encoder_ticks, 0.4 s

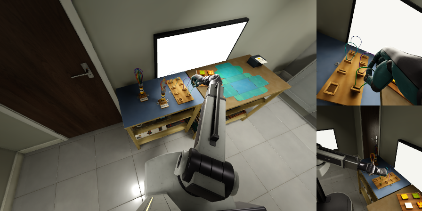R joints 26 80 94 47 -54 -48, 689 -164 160, 13 30 -94, 98 11 17, 0, tips 18 39 103, 20 54 103, 7 34 79, -8 30 71, -17 31 63. Torso joints 705. Base. Camera 24 165 892, 55 -4 -84, -8 -100 0
2348,2958,94,2578,1434,1497,0,18,39,103,20,54,103,7,34,79,-8,30,71,-17,31,63,705,0,0,2048

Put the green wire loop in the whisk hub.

2281,3035,45,2405,1528,1803,0,17,40,103,20,53,102,7,34,79,-9,30,70,-17,31,64,705,0,0,2048
